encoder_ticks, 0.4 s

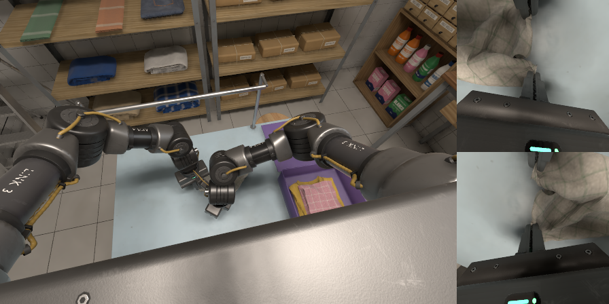R joints 52 6 -106 92 -63 -44 118, 339 -18 15, 12 9 -99, 78 -63 4, 2. L joints 68 1 -123 72 -50 -3 0, 429 43 15, -12 -7 -99, -29 96 -3, 3. Torso joints 936. Base. Head -12 60. Camera 115 -14 795, 49 -10 -87, -21 -98 0
2641,2117,839,3094,1334,1544,3394,2,2820,2056,646,2862,1478,2009,2052,3,936,0,0,2048,1912,2730

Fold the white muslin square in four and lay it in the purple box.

2642,2118,841,3097,1329,1544,3399,4,2822,2060,650,2867,1475,2007,2051,5,937,0,0,2048,1910,2730
